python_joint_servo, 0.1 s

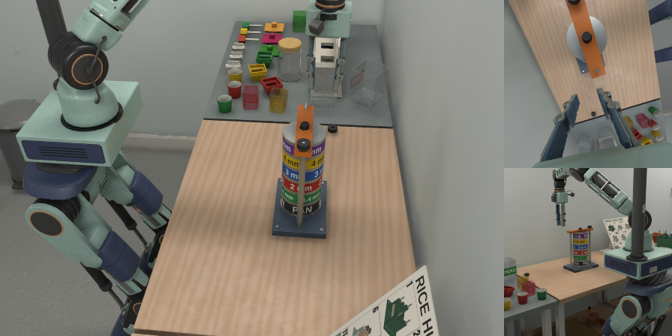R joints -44 48 -66 75 43 83 75, 590 79 311, 0 0 -100, -100 6 0, 44. Torso joints 355. Base. Camera 568 -1011 934, -11 76 -64, 99 12 -2
arm.servo_j([-0.767, 0.838, -1.144, 1.310, 0.745, 1.446, 1.308])
arm.gripper.move(0.044)
torso.move(0.355)
base.move(0.000, 0.000, 0.000)

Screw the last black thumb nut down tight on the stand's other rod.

arm.servo_j([-0.792, 0.871, -1.097, 1.233, 0.758, 1.460, 1.248])
